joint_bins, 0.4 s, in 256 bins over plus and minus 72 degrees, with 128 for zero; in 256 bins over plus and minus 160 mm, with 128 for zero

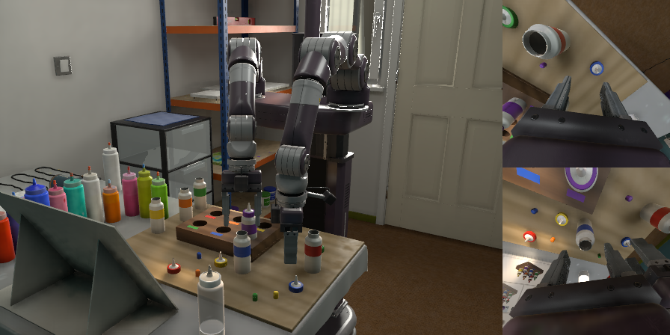R joints -34 72 3 58 0 35 0, 542 135 147, 16 11 -98, -56 83 0, 65. L joints 9 64 17 67 1 33 -69, 531 265 96, -2 -1 -100, 86 51 -2, 55. Torso joints 806. Base. Camera 1358 728 597, -78 -54 -30, -57 82 -1

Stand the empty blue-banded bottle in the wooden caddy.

128 134 125 120 127 138 129 169 131 141 124 115 128 131 165 145 128 128 128 128
